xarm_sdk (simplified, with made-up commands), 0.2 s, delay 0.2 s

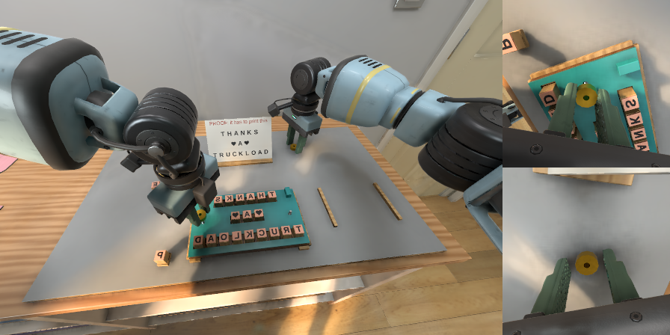R 665 -136 849, 0 1 -100, 90 44 0, 37. L 404 104 889, 0 1 -100, 90 -44 -1, 22. Base. Head 0 47. Camera 220 0 1223, 68 0 -73, 0 -100 0
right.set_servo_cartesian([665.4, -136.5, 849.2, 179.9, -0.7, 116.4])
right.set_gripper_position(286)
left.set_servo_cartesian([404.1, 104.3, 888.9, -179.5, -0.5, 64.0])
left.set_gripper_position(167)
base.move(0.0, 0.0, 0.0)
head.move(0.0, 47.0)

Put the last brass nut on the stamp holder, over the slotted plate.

right.set_servo_cartesian([665.9, -136.8, 845.6, 179.8, -0.6, 116.3])
right.set_gripper_position(0)
left.set_servo_cartesian([404.1, 104.3, 889.0, -179.6, -0.5, 64.0])
left.set_gripper_position(3)
base.move(-0.1, 0.0, 0.0)
head.move(-0.1, 47.0)
